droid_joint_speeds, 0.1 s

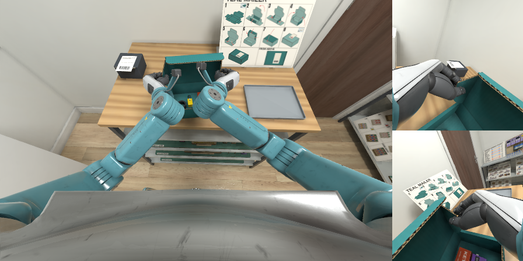R joints 40 9 -55 103 -38 -98 143, 576 -95 161, 88 20 -42, 22 -98 0, 0, tips 19 40 124, 23 54 126, 4 52 124. L joints 28 10 -44 112 -41 -88 132, 560 121 157, 86 -27 -42, -30 -96 0, 0, tips 17 -40 124, 23 -53 126, 4 -54 125. Torso joints 310. Base. Head 0 62. Camera 132 0 526, 47 0 -88, 0 -100 0

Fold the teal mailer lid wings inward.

[-0.07, 0.14, 0.06, 0.19, 0.12, 0.13, -0.02, 1.00, -0.001, -0.011, 0.000, 0.000, 0.000, 0.000, 0.000, 0.000, 0.000, 0.06, -0.10, -0.02, -0.13, -0.03, 0.01, 0.00, 1.00, 0.000, 0.000, 0.000, 0.003, -0.010, 0.004, 0.000, 0.000, 0.000, 0.000, 0.000, 0.000, 0.00, 0.00, 0.00]
